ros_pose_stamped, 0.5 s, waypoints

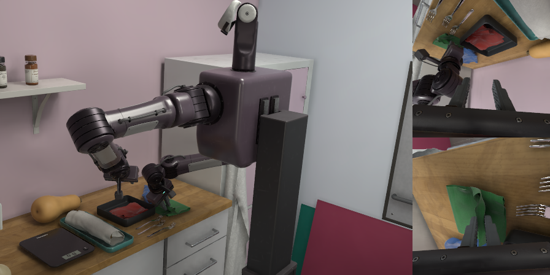R 452 -93 913, 13 -53 -84, 2 84 -54, 12. L 420 156 1100, 53 -62 -58, 77 64 1, 39. Base. Camera -739 1156 1708, 60 -75 -27, -77 -64 6
right_pose: {position: {x: 0.4517, y: -0.0933, z: 0.9132}, orientation: {x: -0.008, y: 0.958, z: -0.279, w: 0.067}}
right_gripper: {position: 0.0123}
left_pose: {position: {x: 0.4202, y: 0.1556, z: 1.1004}, orientation: {x: 0.377, y: 0.804, z: -0.192, w: 0.418}}
left_gripper: {position: 0.0390}
base: {forward: 0.0000, left: 0.0000, turn_left: 0.000}

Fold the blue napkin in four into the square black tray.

right_pose: {position: {x: 0.4504, y: -0.0942, z: 0.9133}, orientation: {x: -0.008, y: 0.957, z: -0.280, w: 0.068}}
right_gripper: {position: 0.0173}
left_pose: {position: {x: 0.4202, y: 0.1557, z: 1.1004}, orientation: {x: 0.377, y: 0.804, z: -0.192, w: 0.418}}
base: {forward: 0.0000, left: 0.0001, turn_left: 0.001}
